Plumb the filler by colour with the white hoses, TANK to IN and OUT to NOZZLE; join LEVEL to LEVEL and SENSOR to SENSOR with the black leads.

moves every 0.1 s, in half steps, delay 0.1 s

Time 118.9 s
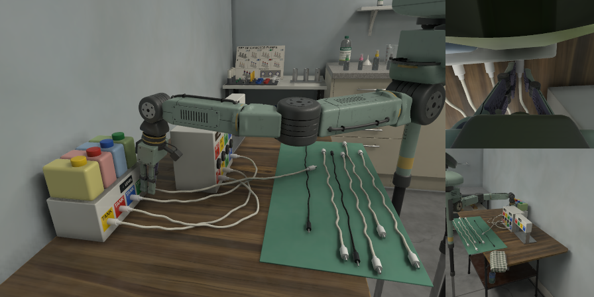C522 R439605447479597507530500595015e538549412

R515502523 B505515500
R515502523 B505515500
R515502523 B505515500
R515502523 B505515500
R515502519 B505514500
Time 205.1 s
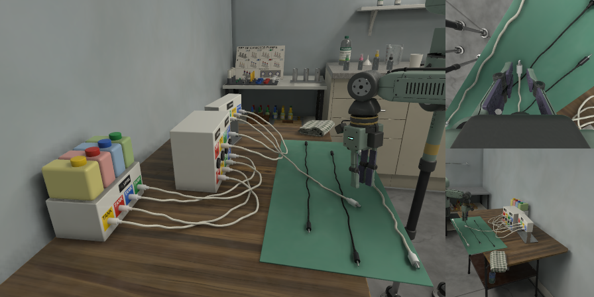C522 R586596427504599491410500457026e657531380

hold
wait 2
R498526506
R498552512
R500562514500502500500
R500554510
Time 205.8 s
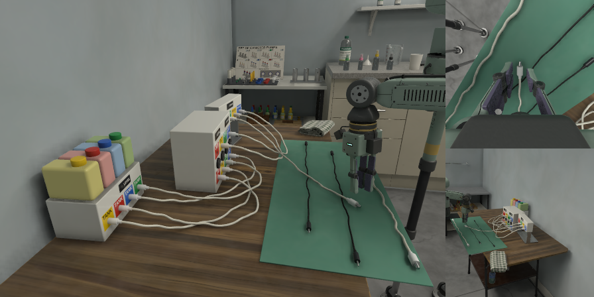C522 R586601428504599490410500457026e656534380

R500546506
R498536506e492512498
R491518520
R485506533
R487502528
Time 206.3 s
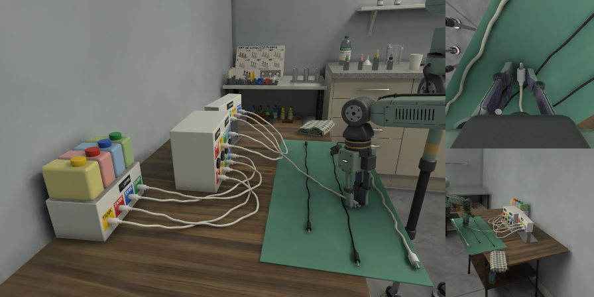C522 R585612430504599490409500458026e651539380

hold
R500502502502500500474
R500502502
hold
hold
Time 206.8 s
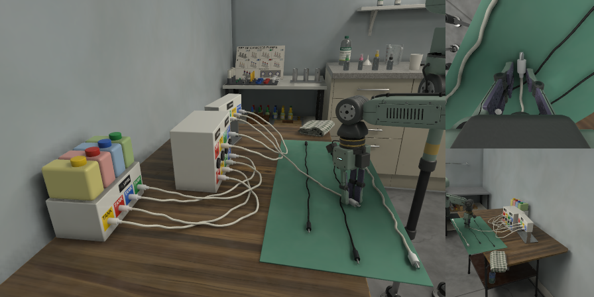C522 R583612434505599491409500458018e647539380

hold
hold
hold
hold
hold
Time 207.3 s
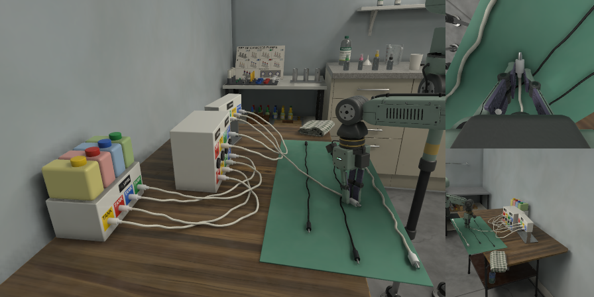C522 R583612434504599491409500458015e647539380

hold
R500470500
R498438500500502500500
R492414506500506500500e494454510
R482408513500514500500e484450511
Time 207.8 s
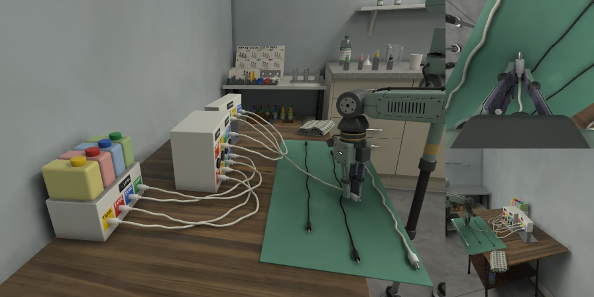C522 R583606434504599491409500459014e648536380

R467426527500524500500
R459456535500532498500
R453478536500536498500
R451484538500538500500
R453488538500538502500
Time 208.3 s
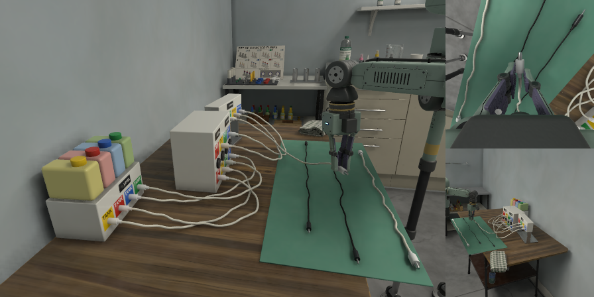C522 R574589441503599490402501481014e637529384

R453488538500536502500
R453488538500538502500
R453488538500538500500
R453488538502536500500e451496524
R451488538502536502500
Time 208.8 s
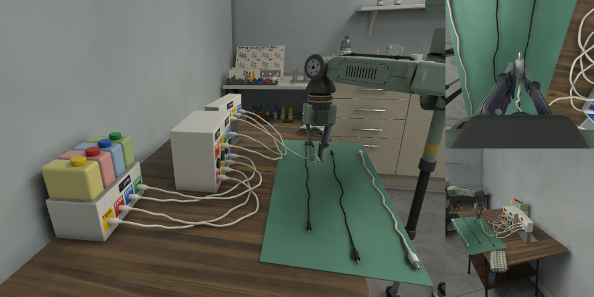C522 R561586451499599489401501516014e621529390

R453488536500536502500
R453488538500536502500
R453486540500538500500
R453486538500538500500
R453488538500536502500
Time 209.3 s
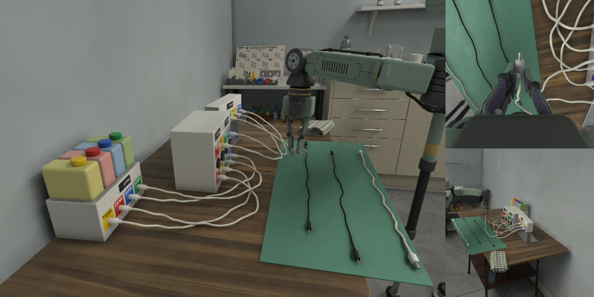C522 R548583462495599491413501549014e608529398

R453488538502536502500e463500531
R453488538502536500500e463496535
R453488538500538500500
R453488538500538502500
R453488536500536502500
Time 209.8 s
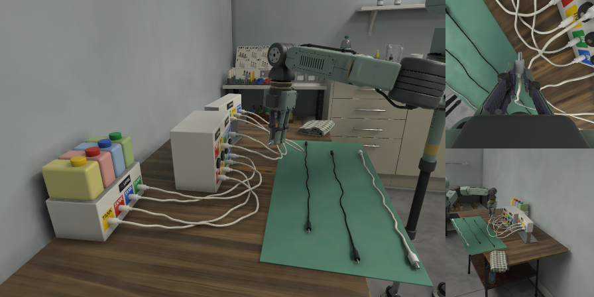C522 R535579472493600493434501575014e597529407

R457490535500536502500
R461492533500538502500
R465496527502536502500e479502525
R471500523502536500500e483502521
R477502517500536500500
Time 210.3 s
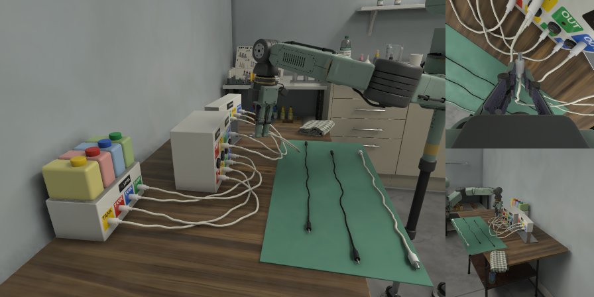C522 R523577482490599497467500594014e588530417

R480506513500538502500
R484508509500538502500
R490512506500536500500
R492512504500536500500
R490514502502536500500e498510500
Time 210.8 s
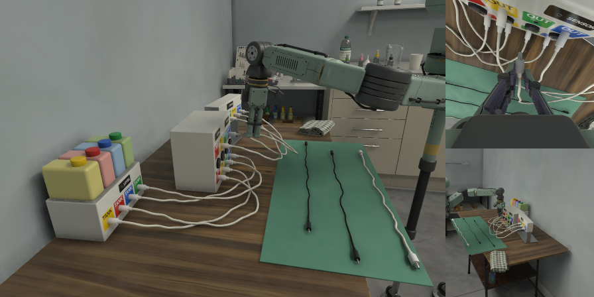C522 R519579485490599499498500600014e586533419

R482516503500532500500
R472518507500524500500
R462518511500514502500
R462514509
R476508505
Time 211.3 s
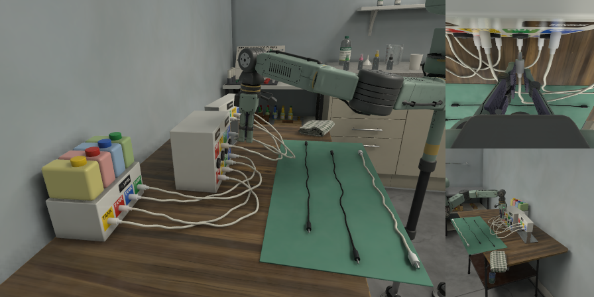C522 R513583486490599502523500597014e583536422

R492502502500500500500
hold
hold
hold
R492498504500500498500
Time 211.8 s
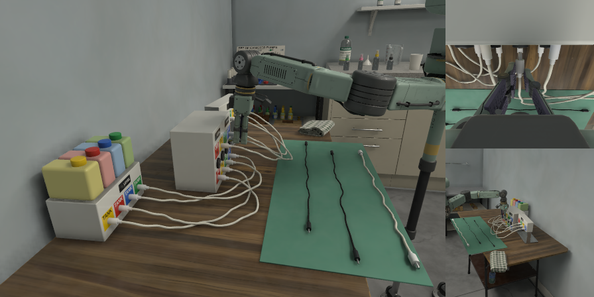C522 R510584487490599502523500597014e582537425

R486496508500498496500
R484498507498498496500
R482500505
R468500507
R458500509e485496535
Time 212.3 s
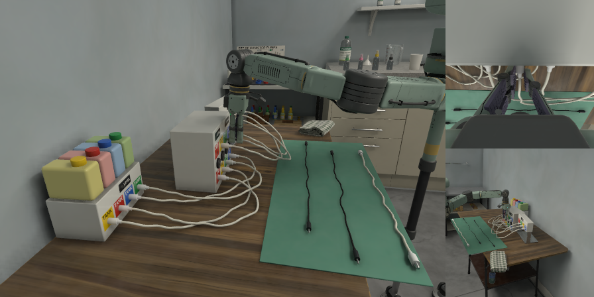C522 R505583488493600502522500597014e578537431

R472502507e491492522
R490502504502500506500
R496502500
hold
R496500502
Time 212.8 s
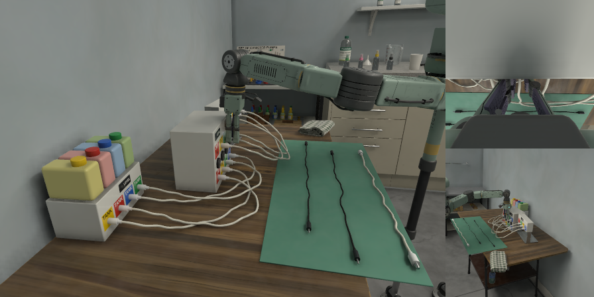C522 R503583489493600502523500597014e578536432

R496500502
hold
hold
R500500500500500500500
hold
hold
hold
R500500500500500500512
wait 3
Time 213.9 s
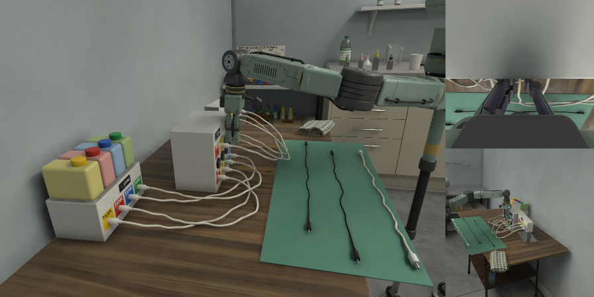C522 R503583489493600502522500597022e578536432

hold
hold
R504490500
R516466497500498502500
R530452493500490502500
R546464488500478500500
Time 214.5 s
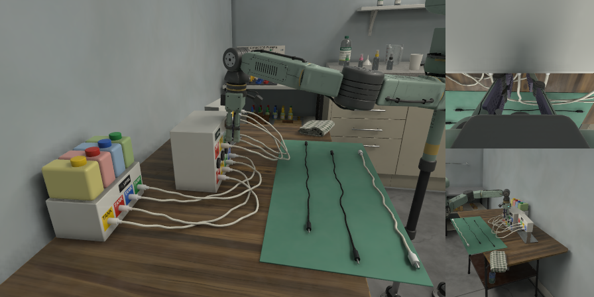C522 R504580488492600502522500598027e579534431

R557484486500468500500e525482459
R561496482500462500500
R559498476500462500500
R561500466500462498500
R560502450500464498500
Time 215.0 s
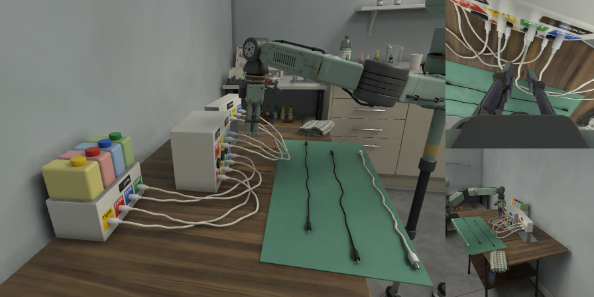C522 R519575484490600499493500600027e586531419

R561502428500466498500e556494434
R559504412500468498500e569492428
R557504408500470498500
R557504408500472498500
R557504406500470498500
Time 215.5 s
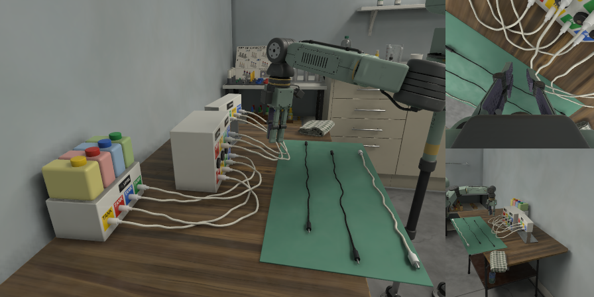C522 R535576465491600496463500593027e602530402

R557504406500470500500e584502445
R555504408500472500500e588498451
R555504406498472498500
R555504408498472498500
R555504408500470500500
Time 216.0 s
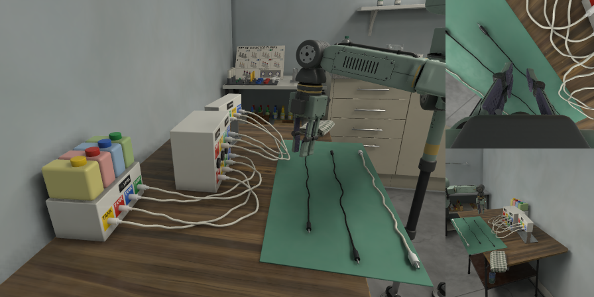C522 R550577440492600494440500580027e625531387

R555504408500470500500e591504473
R555502410500472498500e587500481
R557504408498472498500e587504485
R555504408498470500500e584510489
R555504406498470500500e586508493
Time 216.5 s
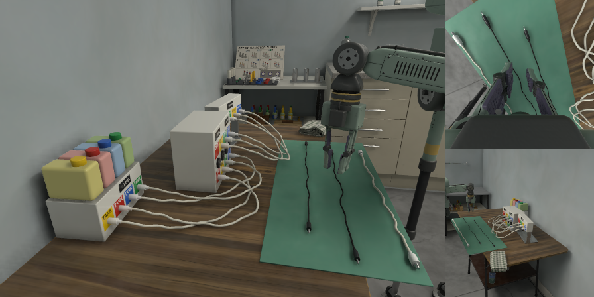C522 R566578415494600492421500561027e649534381

R557504408500472500500e580508499
R557506406500472498500e574506503
R553512412500472498500
R553526414498474500500
R551542418498478500500
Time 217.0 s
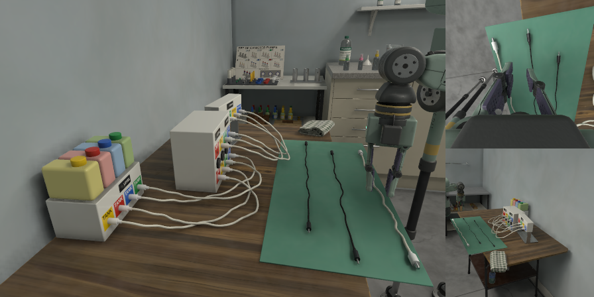C522 R581580390496600491407500537027e670537380

R543558427500484500500e552528508
R536562439500488500500e542526507
R528552455498492500500e528530505
R519534471498496500500e520520501
R508518486
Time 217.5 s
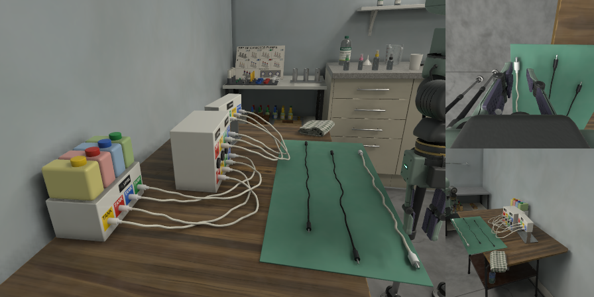C522 R592594371497599490403500523027e684546382

hold
hold
hold
hold
R503524518
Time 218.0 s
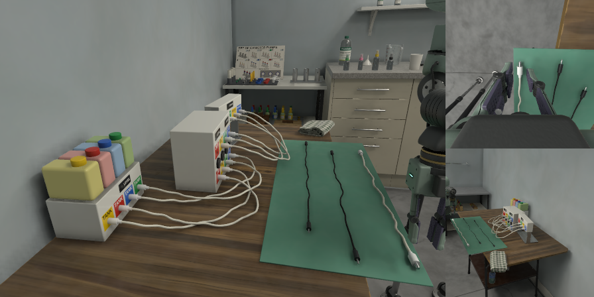C522 R593596370497599490403500523027e684546382

R507550532
R509560536
R507554530
R505546520e506518504
R502536508
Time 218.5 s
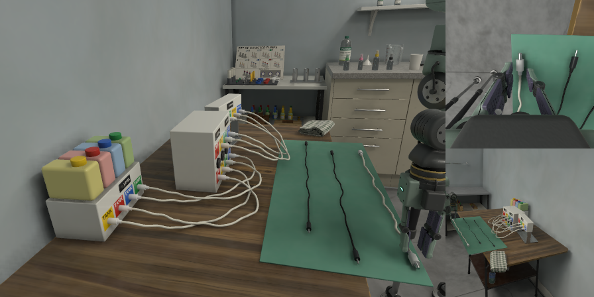C522 R595609378497599490403500523027e687553383

R500518502
hold
hold
R500500498500500500473
hold
R500500500
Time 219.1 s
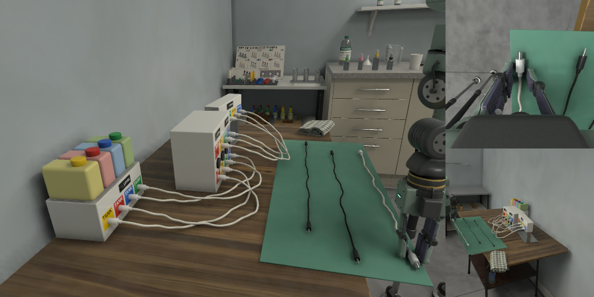C522 R595612378497599490403500523026e687554383

hold
hold
hold
hold
hold
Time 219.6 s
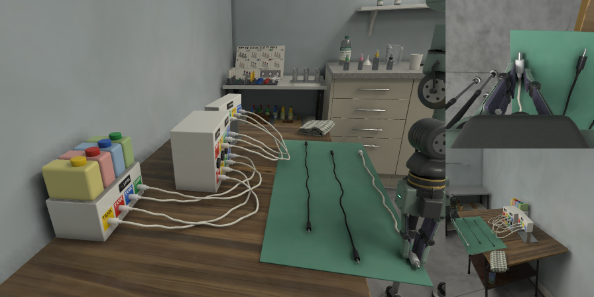C522 R595612378497599490403500523015e687554383

R500484500
R500454500
R496426504500504500500
R488408514500506500500e484452491
R471416531500514500500e466450489
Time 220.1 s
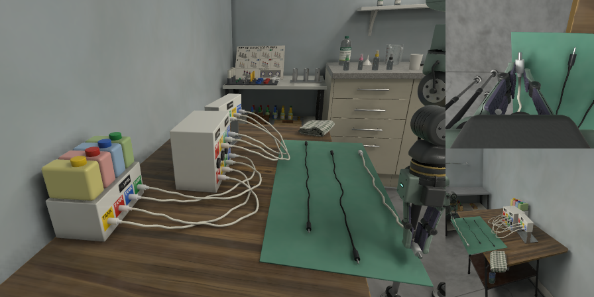C522 R595603378497599490403500524014e686550383

R450440554500524498500e442460486
R434464570500532498500
R427478578500534500500
R427482580502534502500
R427484580502536502500e416488495
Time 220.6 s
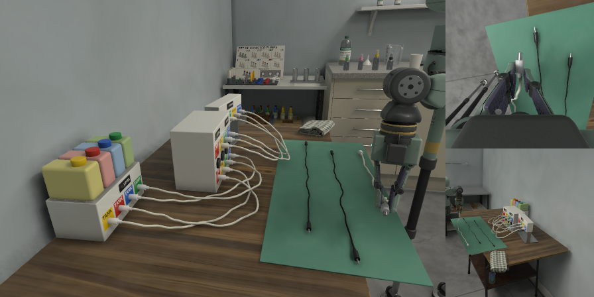C522 R581588393496599490410501545014e671541380

R425484577500536500500e412484499
R427484578500534500500e408486505
R427484578502534500500e406488511
R429484576502534502500e409486517
R429484578500534502500
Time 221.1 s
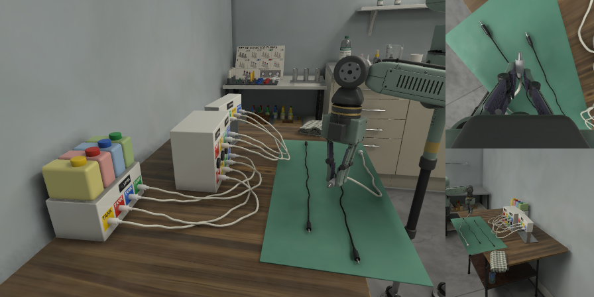C522 R561584414493600493430501571014e646538380

R427484578500534502500
R427484578500534502500
R427484578500534502500
R429484576500534500500e416484543
R429482576502534500500
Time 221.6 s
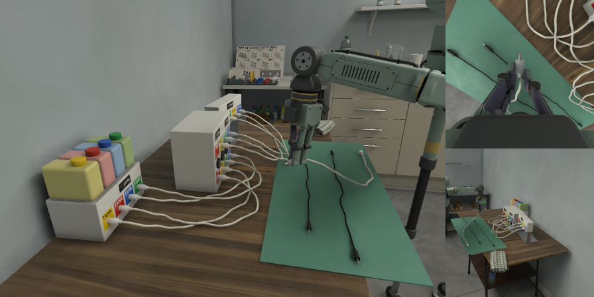C522 R541579435491599495456500590014e621535388

R429486574502536502500
R432492564500536502500
R440500546500536502500
R447508532500536502500
R451516520500538502500e467506529
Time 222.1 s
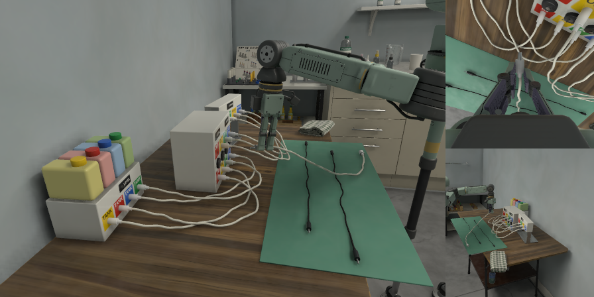C522 R522577454490600499491500600014e599534403

R455518514500538502500e473504525
R456518510500532502500
R450520510500526502500
R450520510500518500500
R456516510
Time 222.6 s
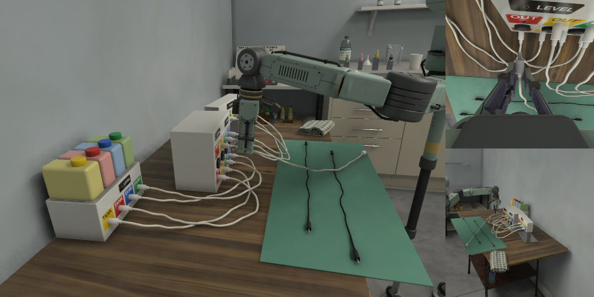C522 R510581457490599502519500598014e592536410

R468510509
R484504503500500502500
hold
hold
hold
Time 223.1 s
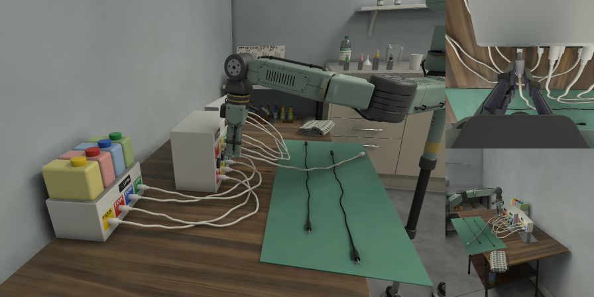C522 R503584459490599502523500597014e588538415

R492500504
R482502505500498498500
R482502505
R482500505
R466500509
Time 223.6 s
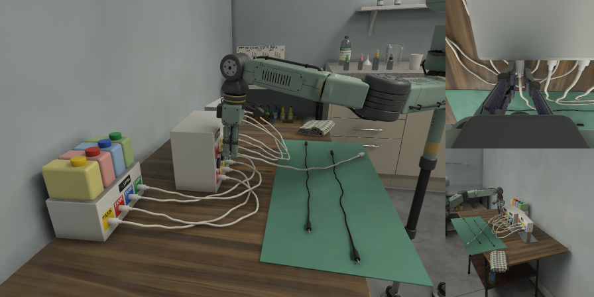C522 R500584460491600502522500598014e585538419

R445500514e472490549
R466502511e487492524
R492500506
R504500504
R506500504
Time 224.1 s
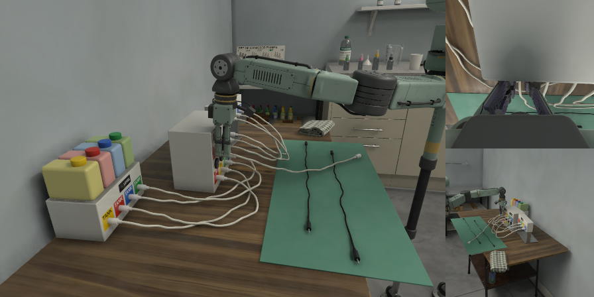C522 R495584460492600501521500598014e582537424

hold
hold
R500498500500500500500
hold
hold
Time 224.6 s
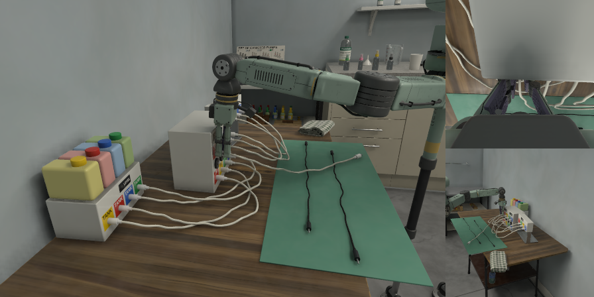C522 R495584460491600501521501598014e582537423

hold
R500500500
hold
hold
hold
R500500500500500500512
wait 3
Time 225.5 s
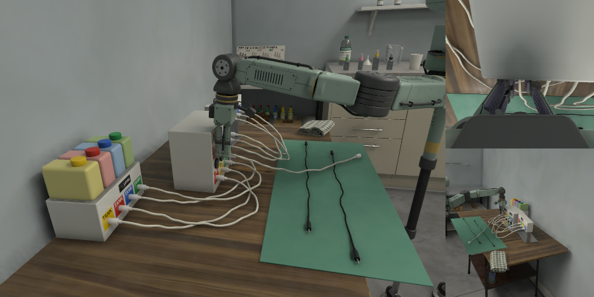C522 R495584460491600501521501598020e582537423

hold
R510482498500502500500
R524454499502506500500
R528450497502514500500
R526470495500526500500
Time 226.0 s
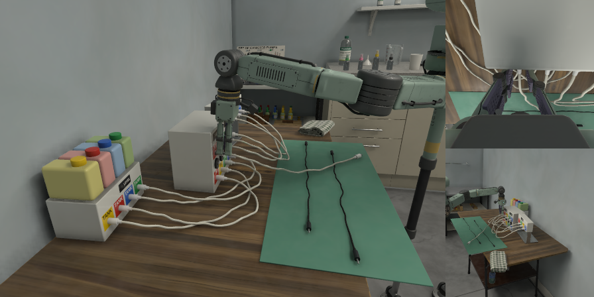C522 R498578460490600503525500597026e585534420

R520490497500536500500
R518498495500538500500e513498482
R518500497500538500500
R520500501500538500500
R526502505500538498500
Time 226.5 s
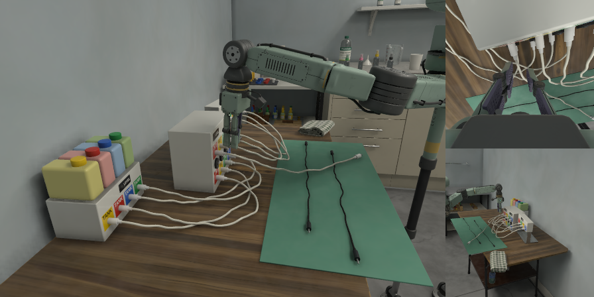C522 R504575459491599505555500584026e588535415

R534500511500538498500
R543500520500538500500e517502479
R555500530502538500500e521502475
R569502542502538500500e519506477
R582502555500538500500e517512479
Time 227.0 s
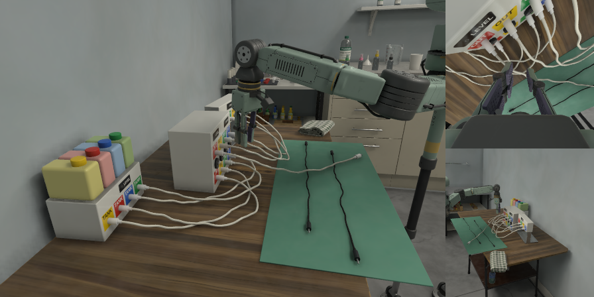C522 R514575463494599508578500562026e591536410

R588502561500536498500e515510482
R590502563500536498500e510506488
R592504563500536498500e508508490
R590502563500536498500e502510496
R592502565502536498500e498504502
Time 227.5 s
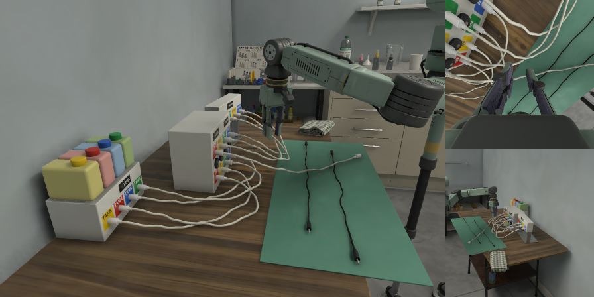C522 R539576481497600509596501529026e595538406

R592504565502536498500
R590502563500536498500
R590502563500536498500
R592504565500538498500e477500525
R592504563500536498500e475494529
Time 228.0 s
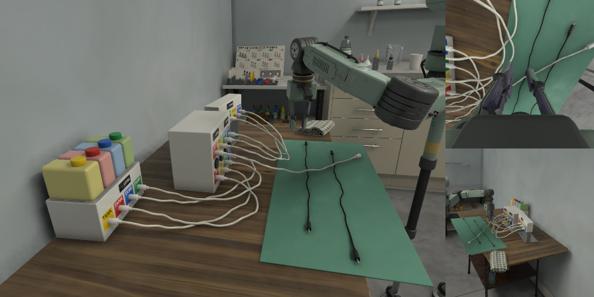C522 R564577498500600510600500495026e592539410

R592502565502536498500
R590502565502536498500
R592502565500536498500
R590502563500536498500e460490563
R590504563502536498500e462488571
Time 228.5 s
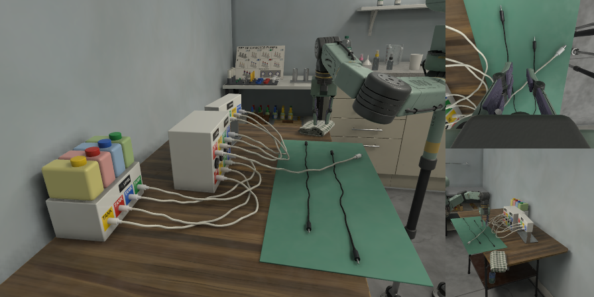C522 R586578513503600509594500465026e584538420

R588504563502536500500e461488579
R590502563500536500500e461486593
R592502563500536498500e464486601
R592506563502536498500e470490607
R590508563502534498500e478486613
